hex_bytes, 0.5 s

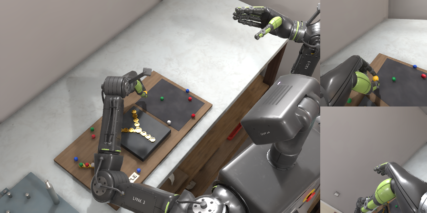R 262 735 913, -92 -6 -39, -39 -7 92, 96, tips 15 -12 123, 21 106 124, 4 106 125, -13 107 122, -28 104 102. L -60 1026 894, 44 89 11, 24 0 -97, 5, tips 15 -33 124, 15 -62 125, 6 -44 66, -10 -41 59, -22 -41 53. Camera 1093, 0 78 63, 100 0 0

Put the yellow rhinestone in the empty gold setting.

8017FE8048008008000008008008008008008008008008008008008008008008005DDCD16835F4802C3DFFF8097DF7F38048257FA8027FF7FB8017FB7FF800800800
